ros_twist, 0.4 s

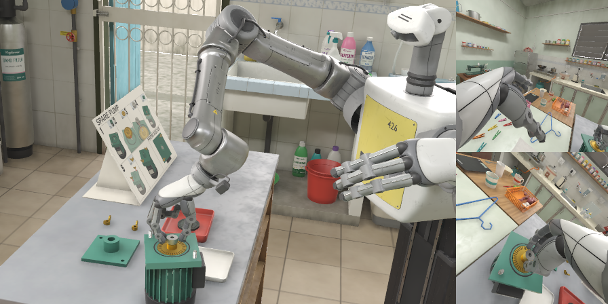R 628 9 175, 0 -1 -100, 96 -28 0, 27, tips 15 29 135, 26 73 136, 6 72 135, -11 43 71. L 434 415 489, 53 -58 -62, -84 -43 -32, 104, tips 9 10 133, 25 -112 135, 7 -113 135, -11 -113 131. Base. Camera 856 1054 818, -29 -88 -38, -96 29 6

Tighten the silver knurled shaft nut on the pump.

right_twist: {linear: {x: 0.001, y: -0.001, z: 0.000}, angular: {x: -0.01, y: 0.00, z: -0.04}}
right_gripper: {position: 0.022}
right_thumb: {thumb_x: 0.003, thumb_y: 0.009, thumb_z: 0.000}
right_index: {index_x: 0.000, index_y: -0.012, index_z: 0.000}
right_middle: {middle_x: 0.000, middle_y: -0.008, middle_z: 0.000}
right_ring: {ring_x: 0.000, ring_y: 0.000, ring_z: 0.000}
left_twist: {linear: {x: 0.000, y: 0.000, z: 0.000}, angular: {x: 0.00, y: 0.00, z: 0.00}}
left_gripper: {position: 0.104}
left_thumb: {thumb_x: 0.000, thumb_y: 0.000, thumb_z: 0.000}
left_index: {index_x: 0.000, index_y: 0.000, index_z: 0.000}
left_middle: {middle_x: 0.000, middle_y: 0.000, middle_z: 0.000}
left_ring: {ring_x: 0.000, ring_y: 0.000, ring_z: 0.000}
cmd_vel: {linear: {x: 0.000, y: 0.000}, angular: {z: 0.000}}
